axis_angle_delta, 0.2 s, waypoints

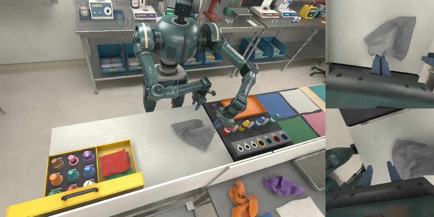R 307 111 96, 0 -1 -100, 100 0 0, 42. L 524 128 161, -2 -24 -97, -100 2 1, 3. Base. Camera 931 -417 961, -57 27 -77, 27 95 13

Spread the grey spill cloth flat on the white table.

left position: -0.4 0.0 1.0; rotation: -1.00 0.00 0.00 7.2; gripper: 0.3
base: 0.0 0.0 0.0
